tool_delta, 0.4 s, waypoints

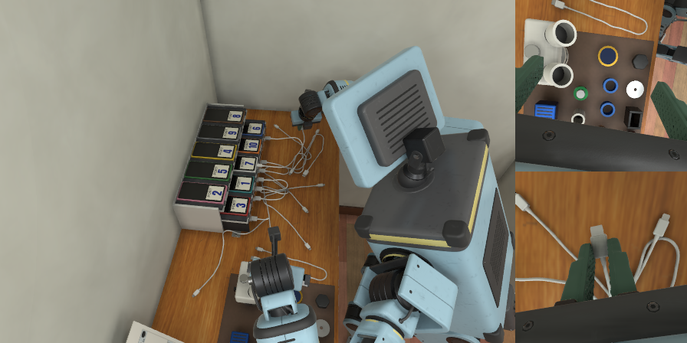R 134 1067 1072, -7 92 37, 99 1 16, 15. L 17 847 355, 10 91 40, 97 0 -24, 110. Base. Camera 1125, -4 78 62, 100 5 0

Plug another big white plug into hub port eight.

R461446484523500446485 L499500500500500499500 B500500500
